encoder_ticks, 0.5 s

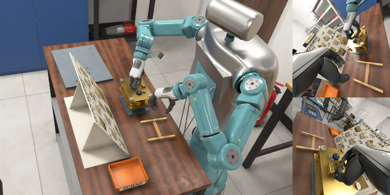R joints 69 43 -59 124 63 -70 24, 452 -73 959, 0 11 -99, 64 76 8, 6, tips 17 31 107, 19 59 108, 7 45 66. L joints 66 43 -35 135 70 -97 31, 415 144 1031, 0 0 -100, -76 65 1, 36, tips 15 -21 124, 24 -72 125, 6 -72 125. Torso joints 265. Base. Camera 839 916 1892, -30 -67 -68, -94 30 12
2834,2534,1380,3459,2769,1254,2326,6,17,31,107,19,59,108,7,45,66,2799,2540,1645,3583,2847,940,2403,36,15,-21,124,24,-72,125,6,-72,125,265,0,0,2048

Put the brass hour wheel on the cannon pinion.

2834,2534,1380,3460,2768,1254,2326,13,17,27,107,18,66,108,7,44,72,2799,2540,1645,3583,2847,940,2403,37,15,-21,124,24,-72,125,6,-72,125,265,0,0,2048
